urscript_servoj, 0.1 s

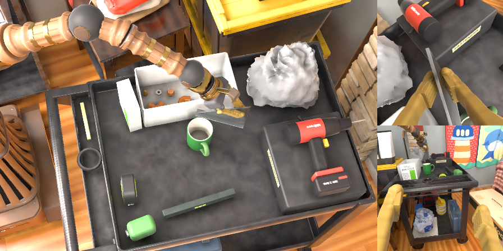R joints 139 58 17 139 64 -35 35, 337 -95 984, 19 98 -6, 92 -20 -32, 100. L joints 157 52 -38 62 -30 -22 -167, 388 853 984, 39 59 -70, 83 -56 0, 3. Torso joints 297. Camera 959 453 2438, -36 16 -92, 32 95 4
servoj([2.4185, 1.0114, 0.3016, 2.4240, 1.1084, -0.6026, 0.6135]) # right
rq_move(0) # right
servoj([2.7415, 0.9015, -0.6680, 1.0752, -0.5310, -0.3765, -2.9064]) # left
rq_move(248) # left
set_torso([0.297])

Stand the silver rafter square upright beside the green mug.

servoj([2.4215, 1.0116, 0.3011, 2.4246, 1.1088, -0.6018, 0.6155]) # right
servoj([2.8180, 1.1240, -0.4289, 0.9044, -0.7718, -0.5097, -3.0500]) # left
rq_move(255) # left
